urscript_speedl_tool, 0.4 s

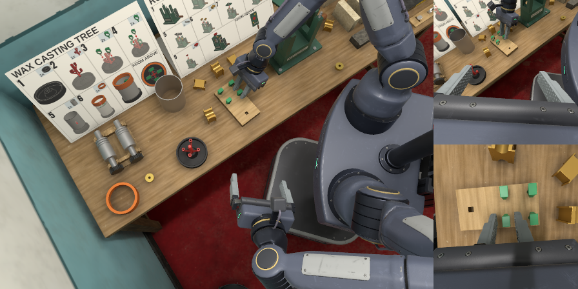R 61 1021 471, -29 93 -24, -63 0 78, 28. L 86 771 120, -4 60 80, 97 20 -11, 110. Base. Camera 1873, -2 96 27, 100 2 0

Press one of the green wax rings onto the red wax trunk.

speedl(in_tool([0.000, 0.000, 0.000, 0.00, 0.00, 0.00]), a=5) # right
rq_move(248) # right
speedl(in_tool([0.000, 0.000, 0.000, 0.00, 0.00, 0.00]), a=5) # left
rq_move(0) # left
set_base([0.000, 0.000, 0.000])
